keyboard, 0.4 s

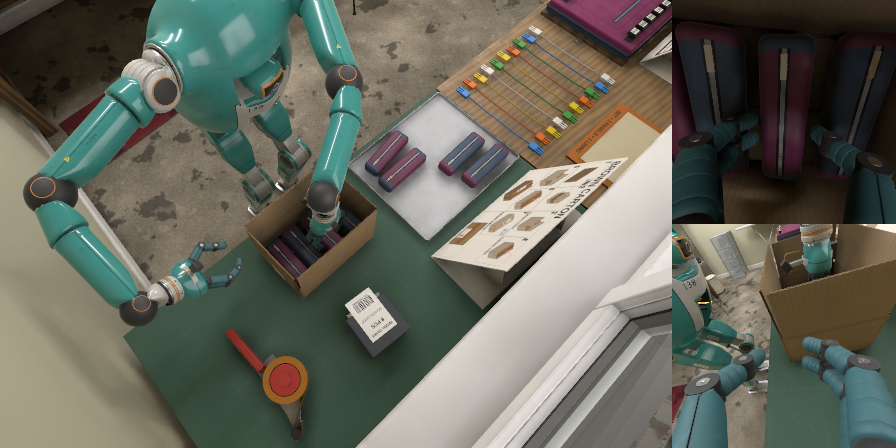R -284 942 304, 59 50 64, 65 19 -74, 40, tips 0 -29 145, 12 28 147, -12 28 146. L -47 1051 398, 0 100 0, 71 0 70, 56, tips 0 37 144, 12 -35 146, -12 -36 146. Base. Camera 1096, -2 93 38, 100 2 0

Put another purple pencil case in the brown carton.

L> a8 r74 s7 thumb 0 -1 1 middle 0 -1 0
